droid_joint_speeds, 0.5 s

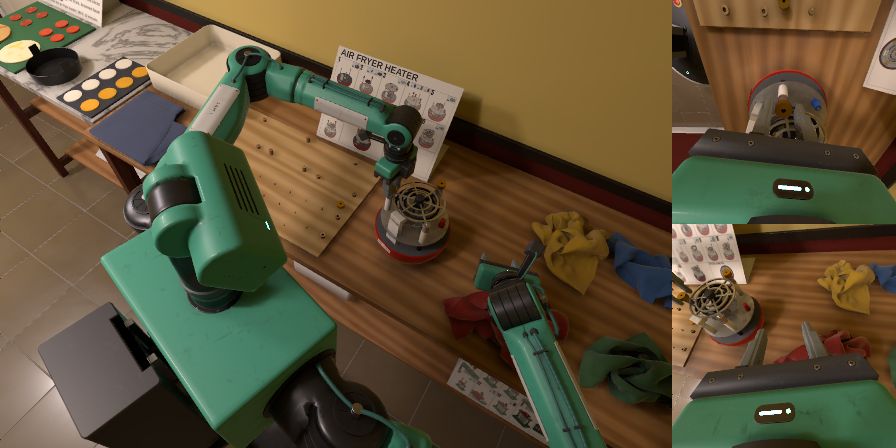R joints 69 69 -68 132 54 -51 39, 567 -216 1101, 69 42 -59, 52 -85 0, 52. L joints 99 32 -98 100 96 -85 164, 586 111 1045, 1 1 -100, 99 11 1, 31. Torso joints 676. Base. Camera -10 -323 1887, 40 43 -81, 74 -67 1

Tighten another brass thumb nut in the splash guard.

[0.00, 0.00, 0.00, 0.00, 0.00, 0.00, 0.00, 0.53, 0.00, 0.00, 0.00, -0.01, 0.01, -0.01, 0.05, 1.00, 0.000, 0.000, 0.000, 0.000]
